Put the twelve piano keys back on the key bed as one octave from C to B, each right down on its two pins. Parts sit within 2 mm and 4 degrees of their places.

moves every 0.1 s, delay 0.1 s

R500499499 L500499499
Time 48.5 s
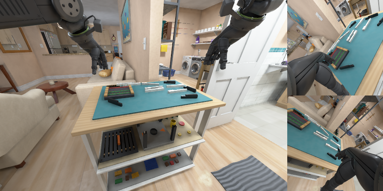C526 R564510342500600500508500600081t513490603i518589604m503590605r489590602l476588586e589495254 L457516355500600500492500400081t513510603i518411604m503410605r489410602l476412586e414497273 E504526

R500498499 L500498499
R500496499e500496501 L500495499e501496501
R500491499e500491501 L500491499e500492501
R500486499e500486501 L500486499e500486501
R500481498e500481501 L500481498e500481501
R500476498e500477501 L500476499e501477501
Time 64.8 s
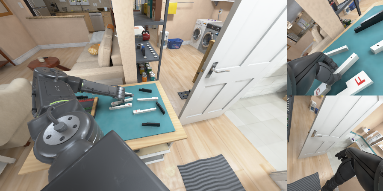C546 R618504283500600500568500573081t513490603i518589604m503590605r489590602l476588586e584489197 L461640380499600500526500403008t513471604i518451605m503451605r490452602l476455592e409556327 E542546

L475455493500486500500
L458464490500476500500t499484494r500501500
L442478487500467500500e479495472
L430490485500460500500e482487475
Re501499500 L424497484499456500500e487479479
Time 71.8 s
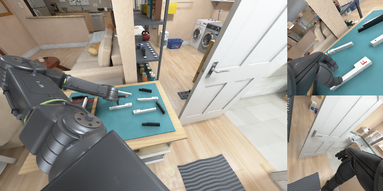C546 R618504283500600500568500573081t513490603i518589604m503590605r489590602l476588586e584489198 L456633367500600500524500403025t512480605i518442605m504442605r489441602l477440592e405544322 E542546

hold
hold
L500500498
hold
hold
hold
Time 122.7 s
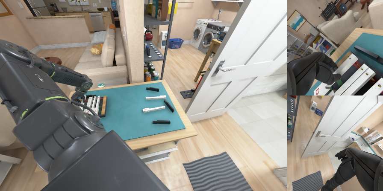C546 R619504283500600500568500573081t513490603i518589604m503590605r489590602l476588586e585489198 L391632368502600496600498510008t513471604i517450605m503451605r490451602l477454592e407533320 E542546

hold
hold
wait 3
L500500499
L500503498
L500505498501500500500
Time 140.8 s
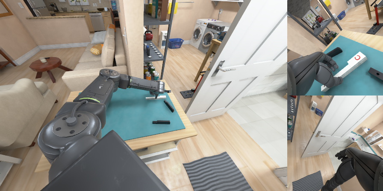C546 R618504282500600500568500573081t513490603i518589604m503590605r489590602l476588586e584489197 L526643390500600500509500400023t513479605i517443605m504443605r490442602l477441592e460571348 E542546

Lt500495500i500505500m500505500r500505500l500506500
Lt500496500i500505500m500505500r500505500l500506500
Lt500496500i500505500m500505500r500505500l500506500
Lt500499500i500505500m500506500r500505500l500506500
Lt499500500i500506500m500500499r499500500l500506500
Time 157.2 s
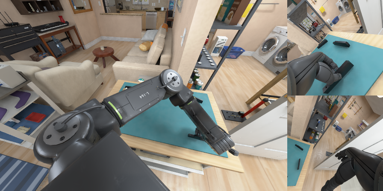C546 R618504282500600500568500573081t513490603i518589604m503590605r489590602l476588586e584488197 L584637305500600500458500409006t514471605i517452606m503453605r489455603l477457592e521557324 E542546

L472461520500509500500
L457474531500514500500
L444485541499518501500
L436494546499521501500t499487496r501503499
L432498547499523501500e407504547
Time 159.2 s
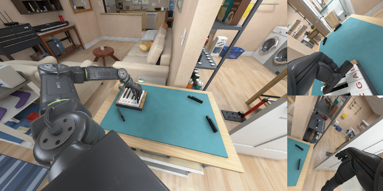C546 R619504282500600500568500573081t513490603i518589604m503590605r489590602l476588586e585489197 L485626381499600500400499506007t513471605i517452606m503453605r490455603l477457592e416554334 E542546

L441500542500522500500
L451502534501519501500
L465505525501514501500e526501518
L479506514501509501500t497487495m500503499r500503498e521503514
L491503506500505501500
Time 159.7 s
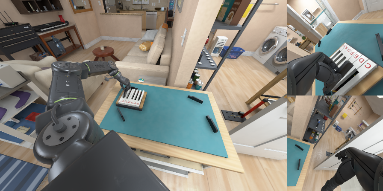C546 R619504282500600500568500573081t513490603i518589604m503590605r489590602l476588586e585489197 L466627394500600500404500529007t513471605i517452606m503453605r490455603l477457592e423555338 E542546

L497501501
hold
hold
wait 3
L501498497
hold
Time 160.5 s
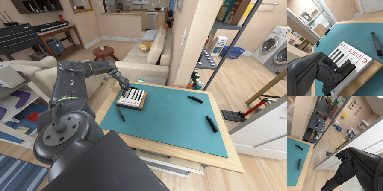C546 R619504282500600500568500573081t513490603i518589604m503590605r489590602l476588586e585489197 L465628396499600500405499532007t513471605i517452606m503453605r489455602l477457592e426556340 E542546

L501499497
hold
hold
hold
L500499499498503500500
L500499499497506500500
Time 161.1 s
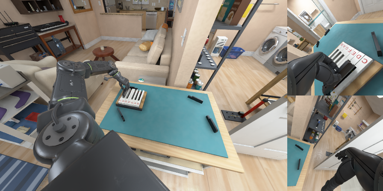C546 R619504282500600500568500573081t513490603i518589604m503590605r489590602l476588586e585489197 L465628395499600500405499532007t513471605i517452606m503453605r489455602l477457592e427556340 E542546

L500500500497506500500
L501501499
L500502499
L500502498
L500503499499500501500
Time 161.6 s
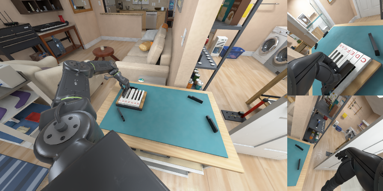C546 R619504282500600500568500573081t513490603i518589604m503590605r489590602l476588586e584489197 L465629395499600497407500537007t513471605i517452606m503453605r489455602l477457592e430557342 E542546

L501504499498500501500
hold
L500502499
hold
hold
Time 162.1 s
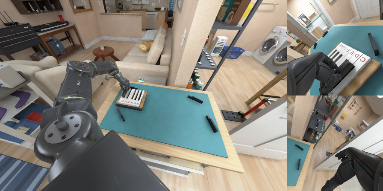C546 R619504282500600500568500573081t513490603i518589604m503590605r489590602l476588586e584489197 L465631396498600495407500537007t513472605i517452606m503453605r489455602l477457592e432558343 E542546

hold
hold
hold
L501499498501499500500
L501499499500499500500
L501500499499499501500
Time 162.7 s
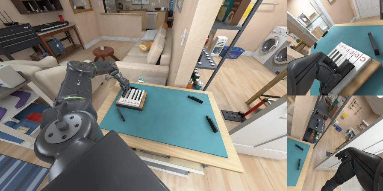C546 R619504282500600500568500573081t513490603i518589604m503590605r489590602l476588586e584489197 L465631396498600495407500537007t513472605i517452606m503453605r489455602l477457592e432558343 E542546

L500502499
L500505499
L500506498501500500500
L500507498502500499500
L499506497503500499500
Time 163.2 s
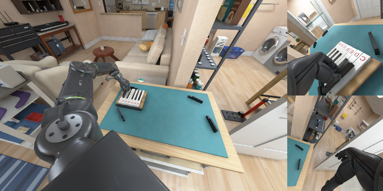C546 R619504282500600500568500573081t513490603i518589604m503590605r489590602l476588586e584489197 L465633396498600495407500536007t513471605i517452606m503453605r489455602l477457592e433559343 E542546

L499506497504500499500
L499506497504500499500
L500505497504500499500
hold
hold
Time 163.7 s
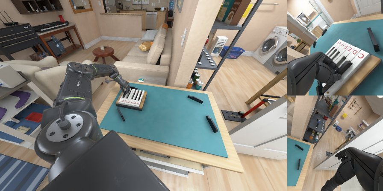C546 R619504282500600500568500573081t513490603i518589604m503590605r489590602l476588586e585489197 L465636395499600500407500536007t513472605i517452606m503453605r489455602l477457592e431559342 E542546

hold
Lt497487496
hold
Lt497490497i500506498m501502499r501502499
Lt499497499i500502499m500501500r500501500
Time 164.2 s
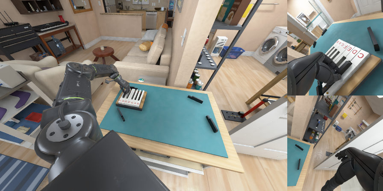C546 R619504282500600500568500573081t513490603i518589604m503590605r489590602l476588586e585489197 L465636395500600500407500536007t512472605i517452606m503453605r489455602l477457592e431559342 E542546

L500500499t500501500i500499500m500499500r500499500l500499500
L500499499t500501500i500498500r500499500l500498500
L500496498t500502500i500498500m500498500r500498500l500497500
L500489498t500502500i500497500m500497500r500497500l500497500
L499481496500498500500i500498500r500498500
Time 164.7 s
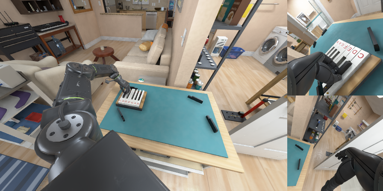C546 R619504282500600500568500573081t513490603i518589604m503590605r489590602l476588586e585489197 L465635395499600500407499536011t513474605i517450606m503451605r489453603l477455592e431559342 E542546

L498479485500492500500t500506500i500493500m500492500r500492499l500492500
L497482470500484500500i500493500m500492500r500492499l500489500
L495489448500472500500r500491500
L494494430500461500500l500493500
L495497416500453500500l500495500
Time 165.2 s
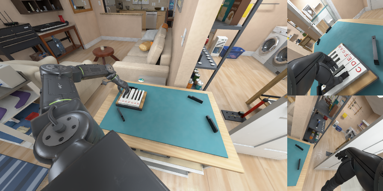C546 R619504282500600500568500573081t513490603i518589604m503590605r489590602l476588586e584489197 L463630385498600500401498516025t512480605i517442606m503442605r489443602l477444592e416555333 E542546

L496497413501450499500
L498500420501454498500
L501504434501462497500t500499500
L503510455500475497500
L503515473500486497500
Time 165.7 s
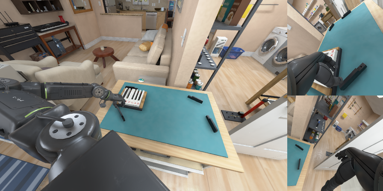C546 R619504283500600500568500573081t513490603i518589604m503590605r489590602l476588586e585489198 L461631355498600501411498454026t513480605i517441606m503442605r489442602l477440592e394549305 E542546

L502513487
hold
hold
hold
hold
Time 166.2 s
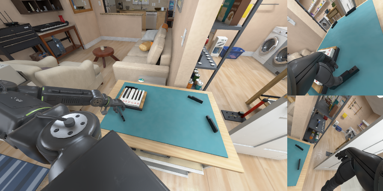C546 R619504283500600500568500573081t513490603i518589604m503590605r489590602l476588586e585489198 L462635350500600500415500447025t513479605i517441606m503442605r489442602l477440592e393548302 E542546

hold
L500507499
L500513499499499501500
L500518499
L500518499t500496500i500504500m500503500r500503500l500502500
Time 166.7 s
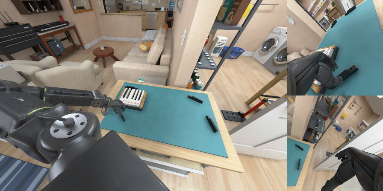C546 R619504283500600500568500573081t513490603i518589604m503590605r489590602l476588586e585489198 L462638350499600499416499447025t513479605i517441606m503442605r489442602l477440592e394550304 E542546

L500515499t500494500i500506500m500506500r500505500l500504500
L500510499t500494500i500506500r500505500l500504500
L499506499t500494500i500506500m500506500r500506500l500505500
L500502499t500494500i500506500m500506500r500506500l500506500
Lt500494500i500506500m500506500r500506500l500506500
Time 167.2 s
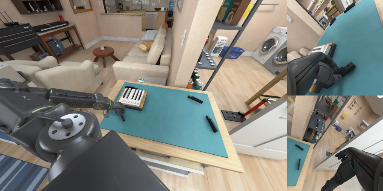C546 R619504283500600500568500573081t513490603i518589604m503590605r489590602l476588586e585489198 L462643350499600499416499446010t513472605i517450606m503449606r489449602l477446592e395552306 E542546

Lt500499499i500507499r500506500l500506500
Lt500495498i500503499m501501499r500501499l500508500
Lt501489496i500504498m501502498r500502499
Lt501483495i500504498r501502499
Li500506498m500503499r501501500
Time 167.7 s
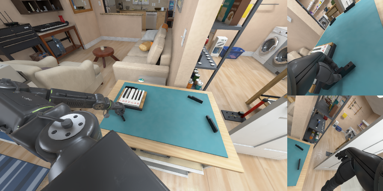C546 R619504283500600500568500573081t513490603i518589604m503590605r489590602l476588586e585489198 L462643350499600499416499446008t513472605i517452606m504451605r489452602l477455592e395552306 E542546

Li500508497r501502499
Lr500502499
L500495499m500504498
L500488499e497497493
L500477498
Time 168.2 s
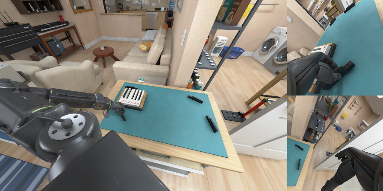C546 R619504283500600500568500573081t513490603i518589604m503590605r489590602l476588586e585489198 L462642350499600499416499446007t513470605i518451606m503451605r489452602l477456592e395552306 E542546

L500465498
L500459498
L500460498
L500469499
L500482499
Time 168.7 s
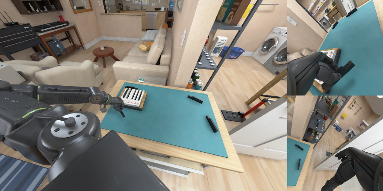C546 R619504283500600500568500573081t513490603i518589604m503590605r489590602l476588586e585489198 L462627350499600500416499446007t513470605i518451606m503451605r489452602l477456592e392545299 E542546

L500492499
hold
hold
hold
B501498495
B505493481
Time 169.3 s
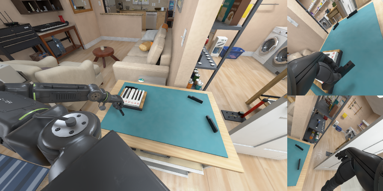C546 R619504283500600500568500573081t513490603i518589604m503590605r489590602l476588586e585489198 L462625350499600499416499446007t513470605i518451606m503451605r489452602l477456592e392545298 E542546

B511486463
B515480449
B516477443
B515479446
B512484459
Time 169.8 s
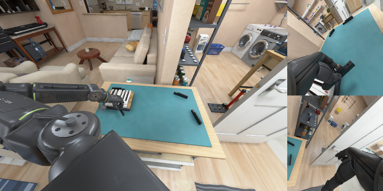C546 R619505282500600500568500573081t513490603i518589604m503590605r489590602l476588586e585489195 L462625349499600499416499446007t513470605i518451606m503451605r489452602l477456592e394545299 E542546

B506491478
B504495487
B508494478
B514488460
B519483447
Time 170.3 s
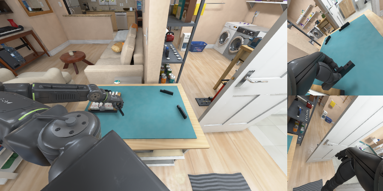C546 R618504282501600500568500573081t513490603i518589604m503590605r489590602l476588586e586489198 L462625350500600499416499446007t513470605i518451606m503451605r489452602l477456592e393545298 E542546

B521481443
B519483450
B513488464
B506495483
hold
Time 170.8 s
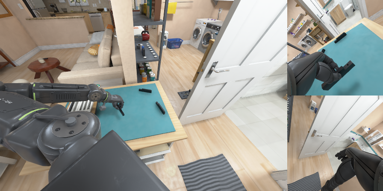C546 R619505282499600500568501573081t513490603i518589604m503590605r489590602l476588586e582489197 L461625349498600499416498446007t513470605i518451606m503451605r489452602l477456592e389545297 E542546

hold
hold
hold
hold
hold
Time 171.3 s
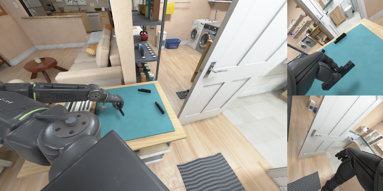C546 R619504283500600500568500573081t513490603i518589604m503590605r489590602l476588586e585489198 L462626350499600499416499446007t513470605i518451606m503451605r489452602l477456592e392545298 E542546

hold
hold
hold
hold
hold
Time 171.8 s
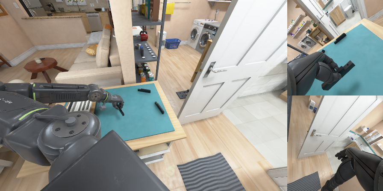C546 R619504283500600500568500573081t513490603i518589604m503590605r489590602l476588586e585489198 L462625350499600499416499446007t513470605i518451606m503451605r489452602l477456592e392545298 E542546

hold
L495499500500494500500
L488499503500486500500
L476499507500472500500e492514475
L466499511501459500500e490526465
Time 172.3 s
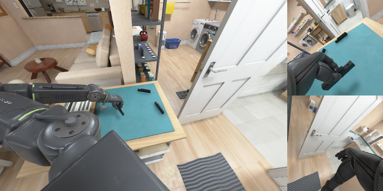C546 R619504283500600500568500573081t513490603i518589604m503590605r489590602l476588586e585489198 L460625350499600499421499439007t513470605i518451606m503451605r489452602l477456592e391546295 E542546

L456499514501447500500e491536458
L451499516501440500500e494543461
L449499517501436500500
L448498518502434500500
L447499518501434500500e503525502
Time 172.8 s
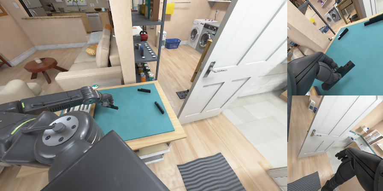C546 R619504283500600500568500573081t513490603i518589604m503590605r489590602l476588586e585489198 L442626357501600498486498401007t513470605i518451606m503451605r489452602l477456592e388561282 E542546

L447499518501434501500i499509496m500503499r501502499e502500522
L447499517501434501500e503476539
L447498518501434502500e506462551
Re500500501 L447498518501435502500e512460555
L448498518501435503500e519457559
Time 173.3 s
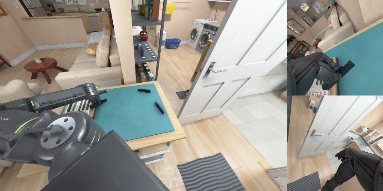C546 R619505283500600500568500573081t513490603i518589604m503590605r489590602l476588586e585489198 L420626365502600500571499430007t513470605i518451605m503451605r490452602l477456592e390554295 E542546

L451499517500438502500e524460558
L456500515500443502500e527467554
L467504511500456501500e523484542
L478507507500469501500e517495529
L488506503500482501500
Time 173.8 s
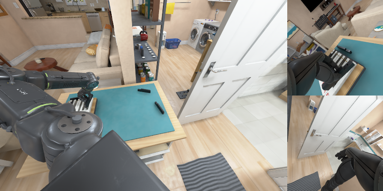C546 R619505283500600500568500573081t513490603i518589604m503590605r489590602l476588586e585489197 L401626372500600501600500502007t513470605i518451605m503451605r490452602l477456592e399543313 E542546

hold
hold
hold
hold
hold
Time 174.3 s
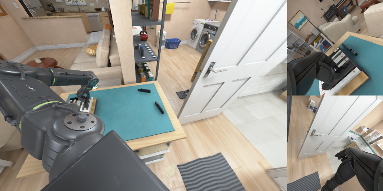C546 R619504283500600500568500573081t513490603i518589604m503590605r489590602l476588586e585489198 L399627373499600501599501513007t513470605i518451605m503451605r490452602l477456592e401543315 E542546

L497501498499501498500
L495503497498502496500
L495503497e501496501
L497503498e503496504
L499502499499500499500e504496505
L501503499e504499506
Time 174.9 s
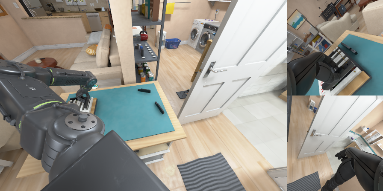C546 R619504283500600500568500573081t513490603i518589604m503590605r489590602l476588586e585489197 L398629373503600499599498511007t513470605i518451605m503451605r490452602l477456592e401542316 E542546

L501504499499500500500e504500506
L500505499498500500500e504501506
hold
hold
L500500499
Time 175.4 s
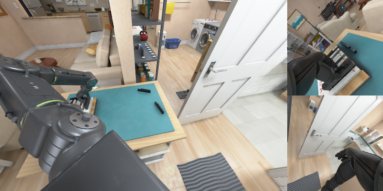C546 R619504283500600500568500573081t513490603i518589604m503590605r489590602l476588586e585489198 L398631373503600497599497511007t513470605i518451605m503451605r490452602l477456592e402542318 E542546

hold
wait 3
L500499498500500499500
L500500499498499499500e503499504
L500502499497499499500e505500507
L501504499
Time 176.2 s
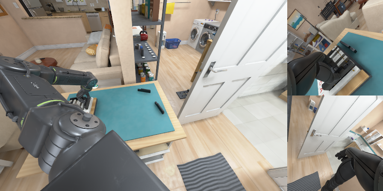C546 R619504283500600500568500573081t513490603i518589604m503590605r489590602l476588586e585489198 L398631373504600495599497512007t513470605i518451605m503451605r490452602l477456592e403542318 E542546

L501506499500500500500
L501506498502500500500
L500506497503500501500
L500506497504500501500
L500506498504500501500
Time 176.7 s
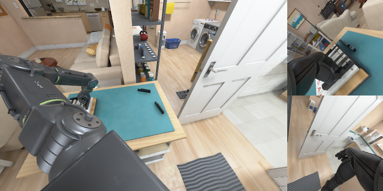C546 R619504282500600500568500573081t513490603i518589604m503590605r489590602l476588586e585489198 L398634373503600497599497512007t513470605i518451605m503451605r490452602l477456592e404542320 E542546

L500506498504500501500
L500504498
hold
Lt500486495i499508498m501503499r500501500
hold
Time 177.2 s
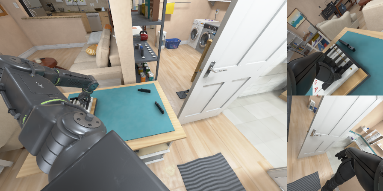C546 R619504283500600500568500573081t513490603i518589604m503590605r489590602l476588586e585489198 L398636372503600500599497512007t513470605i518451605m503451605r490452602l477456592e404542320 E542546

hold
L500501498t500493498i500504499m500502499
Lt501500500i500500499m499500500r500500499
L500500498t500501500i500499500m499499500r500499500l500499500
L500498499t500501500i500498500m500498500r500498500l500498500
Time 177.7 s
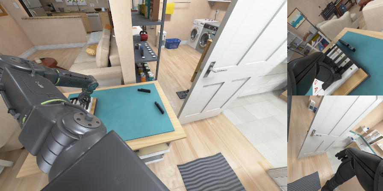C546 R619504283500600500568500573081t513490603i518589604m503590605r489590602l476588586e585489198 L398636372502600500599498512009t513472605i518451605m503451605r490452602l477456592e404542320 E542546

L500491499t500502500i500497500m500497500r500497500l500497500
L499483500500502500500t500499500i500499500m501500500r501500500l500499500
L494479502500509500500t500505500i500495500m500495500r500495500l500494500
L487481506500519500500t500507499i500493500m500493500r500492500l500489500
L477488513501534500500
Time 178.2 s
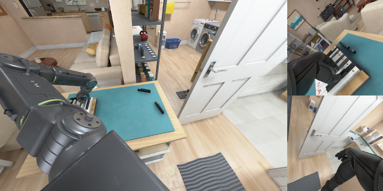C546 R619504282500600500568500573081t513490603i518589604m503590605r489590602l476588586e585489198 L396630373503600500600497504018t513476605i518446605m504446605r490447602l477449592e402539317 E542546

L468494519501546500500t499504499r499495500
L461497523501556501500l500495500
L459498523501559501500
L465497519502550502500
L473497514502538501500
